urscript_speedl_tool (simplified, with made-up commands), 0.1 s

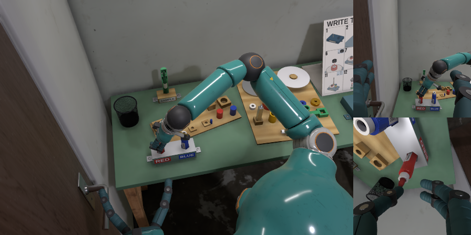R -126 908 659, -39 87 31, -23 23 -95, 27, tips 0 -23 146, 12 22 147, -12 21 146. L -129 640 320, -18 -11 98, 98 3 19, 126, tips 0 75 145, 12 -74 147, -12 -74 147. Base. Camera 1068, -5 77 64, 100 6 0

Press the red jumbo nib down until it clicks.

right: speedl(in_tool([0.010, 0.014, 0.025, 0.00, 0.00, 0.00]), a=5)
right: rq_move(199)
right: set_thumb([0.000, 0.000, 0.000])
right: set_index([0.000, 0.000, 0.000])
right: set_middle([0.000, 0.016, 0.002])
left: speedl(in_tool([0.000, 0.000, 0.000, 0.00, 0.00, 0.00]), a=5)
left: rq_move(0)
left: set_thumb([0.000, 0.000, 0.000])
left: set_index([0.000, 0.000, 0.000])
left: set_middle([0.000, 0.000, 0.000])
set_base([0.000, 0.000, 0.00])
